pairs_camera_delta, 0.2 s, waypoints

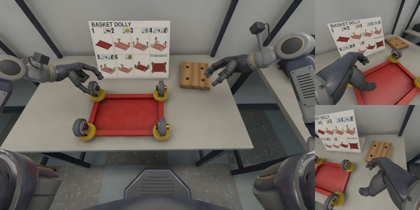R 218 -109 528, -68 59 44, 2 -58 81, 70, tips 15 4 124, 24 90 125, 6 89 125, -10 40 66, -21 39 59. L -255 -85 536, 57 53 63, -18 83 -53, 70, tips 15 -4 124, 24 -89 125, 6 -89 125, -10 -40 66, -21 -39 59. Base. Head 0 57. Camera 598, 0 -54 -84

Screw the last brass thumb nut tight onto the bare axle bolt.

R: position x=+18 y=+9 z=+3 rotation rx=+7.9 ry=-0.7 rz=-4.9 grip=-1 thumb thumb_x=+0 thumb_y=+0 thumb_z=+1 index index_x=+0 index_y=+0 index_z=+1 middle middle_x=+0 middle_y=+0 middle_z=+0 ring ring_x=+0 ring_y=+0 ring_z=+0 little little_x=+0 little_y=+0 little_z=+0 | L: position x=+0 y=+0 z=+0 rotation rx=+0.2 ry=-0.1 rz=+0.1 grip=-1 thumb thumb_x=+0 thumb_y=+1 thumb_z=+0 index index_x=+0 index_y=+0 index_z=+0 middle middle_x=+0 middle_y=+0 middle_z=+0 ring ring_x=+0 ring_y=+0 ring_z=+0 little little_x=+0 little_y=+0 little_z=+0 | base forward=+0 left=+0 turn_left=+0.0
